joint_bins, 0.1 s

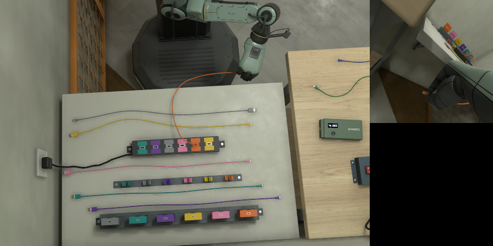R joints -73 -12 121 -51 -110 71, 315 211 751, 13 -20 -97, 94 -30 18, 0, tips 19 47 148, 22 66 150, 8 54 76, -14 52 68. Torso joints 573. Base. Camera 797 -62 2269, -20 2 -98, 6 100 0

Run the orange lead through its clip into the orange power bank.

130 128 142 126 128 127 0 128 128 128 128 128 128 128 128 128 128 128 128 128 128 128 128
